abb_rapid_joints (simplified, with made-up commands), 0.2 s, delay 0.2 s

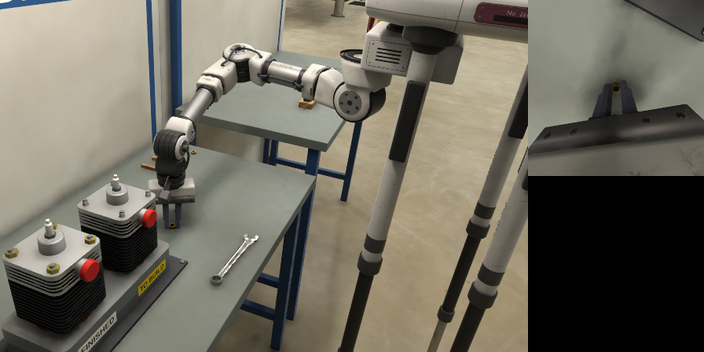R joints 15 94 -110 107 -92 70 -32, 619 278 15, 0 0 -100, 83 56 0, 16. Torso joints 668. Base. Camera 100 1104 695, 28 -83 -48, -93 -36 8
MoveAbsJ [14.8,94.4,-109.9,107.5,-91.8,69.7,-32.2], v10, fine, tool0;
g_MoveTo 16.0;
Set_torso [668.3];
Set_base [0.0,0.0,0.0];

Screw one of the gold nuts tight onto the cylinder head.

MoveAbsJ [13.7,97.4,-105.7,106.8,-87.2,72.9,-39.2], v200, fine, tool0;
g_MoveTo 0.0;
